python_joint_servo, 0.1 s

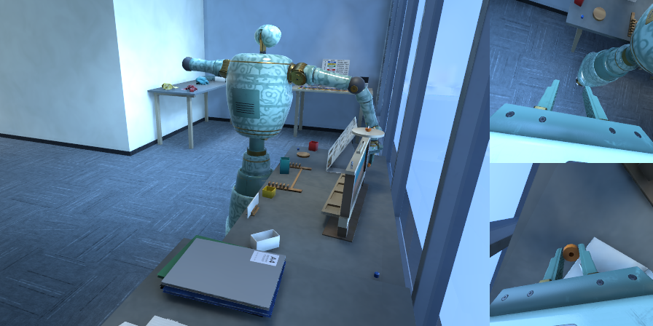R joints 32 87 -98 70 136 -30 90, 153 -663 65, 0 0 -100, -84 55 0, 28. L joints 61 96 -60 127 138 -81 -31, 321 334 381, 7 -47 -88, -98 -17 2, 45. Torso joints 407. Base. Camera -1809 -906 744, 82 45 -35, 49 -87 2
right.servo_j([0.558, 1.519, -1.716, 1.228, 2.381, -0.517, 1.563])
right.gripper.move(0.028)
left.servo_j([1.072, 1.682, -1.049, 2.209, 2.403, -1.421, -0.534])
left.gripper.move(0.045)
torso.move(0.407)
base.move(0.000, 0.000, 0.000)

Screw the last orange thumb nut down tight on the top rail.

right.servo_j([0.605, 1.659, -1.658, 1.360, 2.267, -0.611, 1.611])
right.gripper.move(0.000)
left.servo_j([1.072, 1.683, -1.049, 2.209, 2.403, -1.420, -0.535])
